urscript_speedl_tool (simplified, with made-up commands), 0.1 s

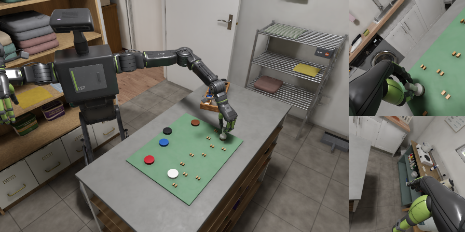R -594 528 701, 0 100 0, 34 0 -94, 96, tips 15 -12 123, 21 106 124, 4 106 125, -13 107 122, -28 104 102. L 263 825 937, 0 100 0, -56 0 83, 14, tips 15 -30 124, 24 -59 126, 6 -58 125, -10 -41 66, -21 -39 59. Base. Camera 908, 0 62 78, 100 0 0

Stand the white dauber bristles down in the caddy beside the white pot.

right: speedl(in_tool([0.000, 0.000, 0.000, 0.00, 0.00, 0.00]), a=5)
right: rq_move(0)
right: set_thumb([0.000, 0.000, 0.000])
right: set_index([0.000, 0.000, 0.000])
right: set_middle([0.000, 0.000, 0.000])
right: set_ring([0.000, 0.000, 0.000])
right: set_little([0.000, 0.000, 0.000])
left: speedl(in_tool([0.000, 0.000, 0.000, 0.00, 0.00, 0.00]), a=5)
left: rq_move(255)
left: set_thumb([0.000, 0.045, 0.001])
left: set_index([0.001, 0.022, 0.001])
left: set_middle([0.000, 0.013, 0.001])
left: set_ring([0.000, 0.000, 0.000])
left: set_little([0.000, 0.000, 0.000])
set_base([0.000, 0.000, 0.00])
